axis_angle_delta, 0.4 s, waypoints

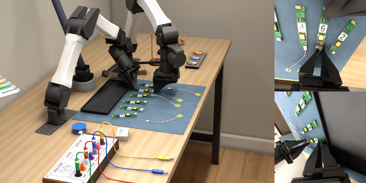R 218 48 15, 65 -9 -75, -76 3 -65, 3. L 311 65 13, -4 0 -100, -13 99 1, 17. Camera 985 -1539 823, -39 82 -43, 91 41 -3

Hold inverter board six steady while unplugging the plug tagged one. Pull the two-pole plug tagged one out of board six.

right rotation: 0.68 -0.03 -0.73 0.1; gripper: 0.3
left position: 0.0 -0.1 -0.1; rotation: -0.82 -0.57 -0.05 0.2; gripper: 0.0
